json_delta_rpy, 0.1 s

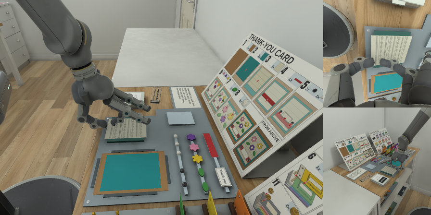R 438 -157 33, 20 -8 -98, 91 -36 22, 12, tips 0 -19 158, 30 125 157, 0 17 160, -30 122 160. Base. Camera 373 -653 436, 36 73 -57, 90 -43 2

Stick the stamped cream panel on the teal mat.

{"arm": {"position": {"x": -0.8, "y": 3.9, "z": -2.1}}}
